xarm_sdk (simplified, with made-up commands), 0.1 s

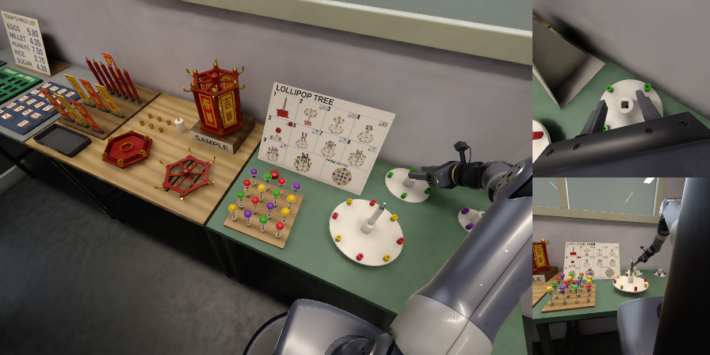R 719 -72 86, 43 56 -71, 79 -61 0, 54. Base. Camera 9 184 757, 55 26 -80, 42 -91 0
arm.set_servo_cartesian([719.0, -72.0, 85.6, -179.6, -44.8, 52.3])
arm.set_gripper_position(413)
base.move(0.0, 0.0, 0.0)

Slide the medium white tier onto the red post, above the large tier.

arm.set_servo_cartesian([721.4, -68.4, 66.2, -179.7, -44.8, 52.3])
base.move(0.1, 0.1, 0.0)
